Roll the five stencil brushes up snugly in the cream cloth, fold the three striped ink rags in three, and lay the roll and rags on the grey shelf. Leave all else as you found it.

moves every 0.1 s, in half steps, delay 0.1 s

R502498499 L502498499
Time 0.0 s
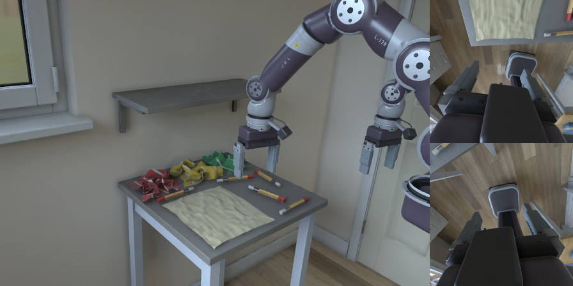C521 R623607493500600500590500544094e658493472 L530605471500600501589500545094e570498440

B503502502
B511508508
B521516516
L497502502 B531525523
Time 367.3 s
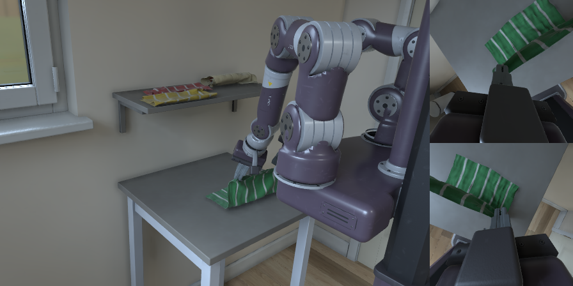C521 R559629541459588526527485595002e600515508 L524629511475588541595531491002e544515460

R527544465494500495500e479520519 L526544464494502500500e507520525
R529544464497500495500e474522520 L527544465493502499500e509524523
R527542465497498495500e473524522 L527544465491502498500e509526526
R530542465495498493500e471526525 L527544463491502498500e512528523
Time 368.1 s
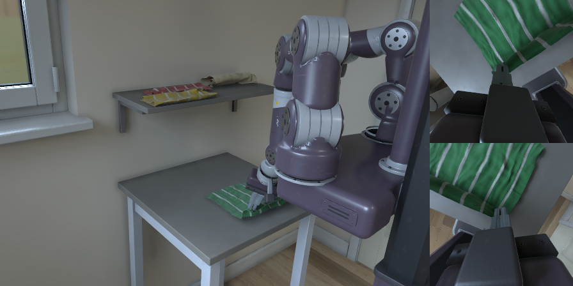C521 R571647527466592519525490596002e589526517 L536648497478592532595528485002e549526470

R529530467495500490500e478526507 L527532463488502495500e515522510
R524522473494500492500 L522524472490502496500e509516511
R516514482495498493500 L514516481493500496500e507510514
R508506491 L508508488
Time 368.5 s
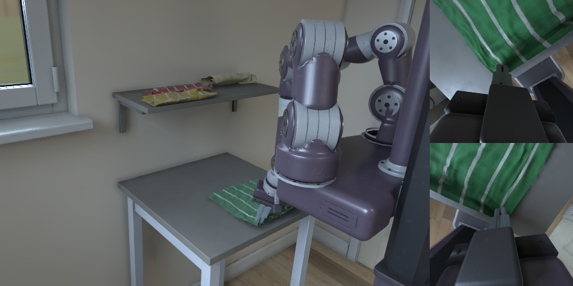C521 R576653521472595515524492597002e586530518 L541654491481595526595524482002e552530472

hold
R501498498
hold
R500498500501500498510 L497498497499502502510
R500502500 L497502497
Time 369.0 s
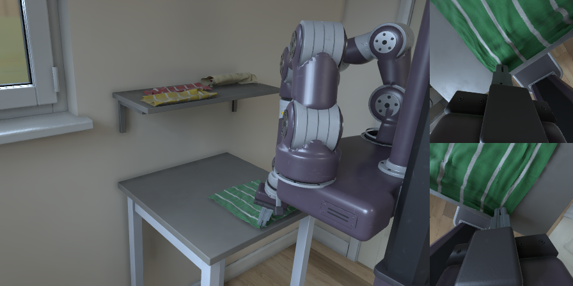C521 R577654520473595514523492597002e586531518 L542655490482595525596523482002e552530472

R500504503500500500517 L496504499500500500517
R500502506 L494502500
R502498507 L492500501
R500498506
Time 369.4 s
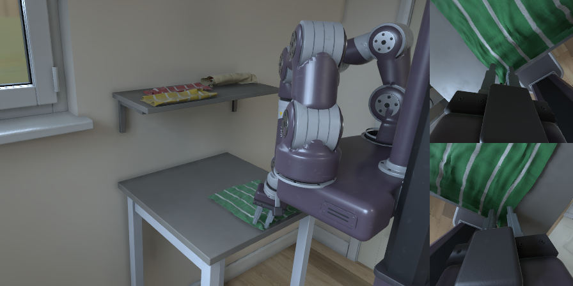C521 R577655521473595514523492597026e587531519 L541655490482595525596523482026e551531472

R500498503500500500506 L496498502500500500506
R500490500 L497490500
R502482501 L497484500
R499478504501496498500 L496480499499502502500
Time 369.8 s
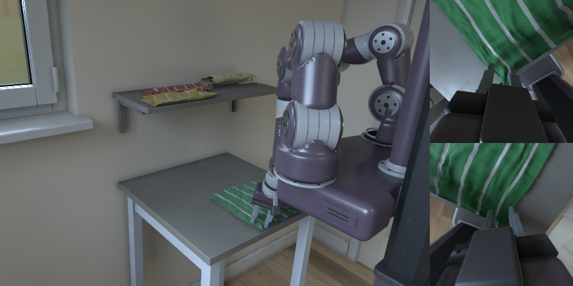C521 R577654522473595514523492597032e587529519 L540654490482595525596523482032e550529472

R496480505502492494500 L494480500496504499500
R495476506502486489500 L492474503493508499500
R494470510503480487500 L489468506489512498503
R493470515502474486500 L486468507489514498500
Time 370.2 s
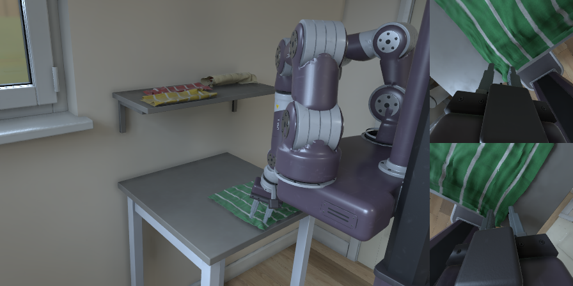C521 R576649523477596514516490598032e588523517 L538649491484596522595521477032e548523472

R490476515502472486500 L485474508489516498500
R490484515502472486500 L485482511490518496500
R490492515503472487500 L485492511490518496500
R490496515502470489500 L485496511490520496500
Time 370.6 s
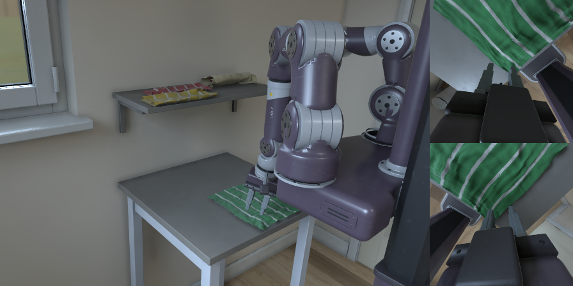C521 R574645527484598511494488599032e587519517 L535645493488598516592517464035e543519475

R488496516501470490500 L488496511490520496500
R490496515499470489500 L488496511491520498500
R488496514499470489500 L487496512493520496500
R488496514498470490500e481498516 L487496512493522496500e488498508
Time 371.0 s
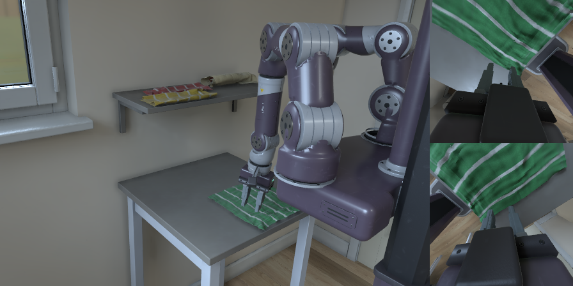C521 R572644530490599509472489595032e586519518 L533644496493599510586511450035e538518479

R490496515498470490500 L487496512493524496500
R490498515498468490500 L487496512491524498500
R490498515497468492500 L487498512491524498500
R490498512497470492500 L488498514494522498500
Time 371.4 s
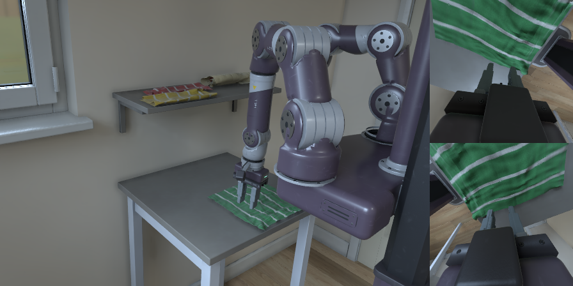C521 R569644534495600504450494587032e582518522 L529644499497600505576506436035e534517486

R491498511498472493500 L490498512494520498500
R493498508498480496500 L491496508496516499500
R495498506497486497500 L493498505498512499500
Re460490542 L496498505500506500500
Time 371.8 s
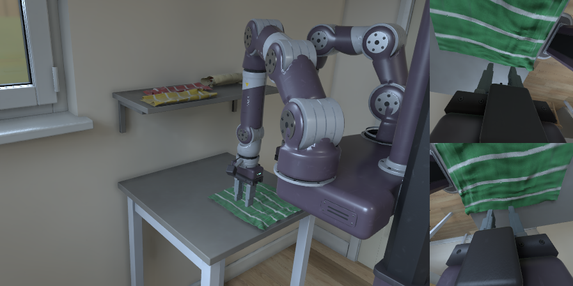C521 R568644536499600502436498577032e581519524 L527644501499600501567502426035e531517491

Re463490537
Re464490535
Re464490535 L501498498500500500500
Re464490535
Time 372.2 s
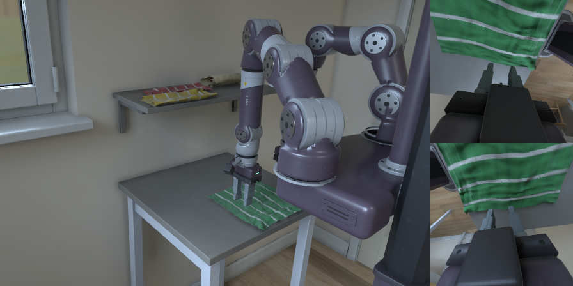C521 R568644536499600501434499575032e581519524 L527644501499600501566501425035e530517491

Re464490535
Re464490535
Re464490535
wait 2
R504502495500500500503 L503504497
R507508492 L505510494
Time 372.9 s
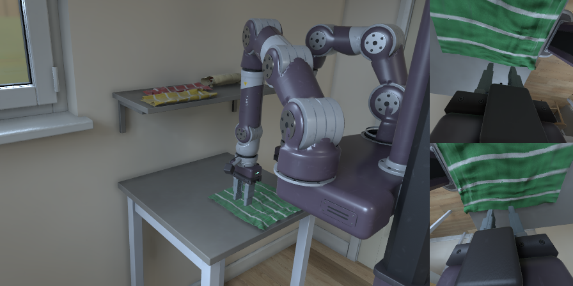C521 R568644536499600501435499576032e580519524 L527644501499600501566501424035e530517492

R512516489 L509518492
R513522488 L512526489
R513526488 L510528488
R510528488 L509528489
